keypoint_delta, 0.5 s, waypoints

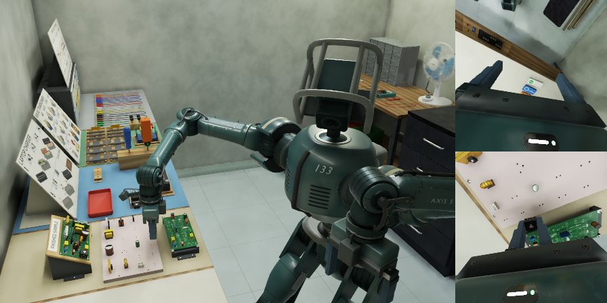R -237 798 1073, -1 100 0, -12 0 99, 23. L 238 549 575, 0 100 0, 56 0 -83, 110. Base. Camera 865, 0 43 90, 100 0 0

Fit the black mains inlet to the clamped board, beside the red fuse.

R565498507529500526478500472 L500500500 B500500500
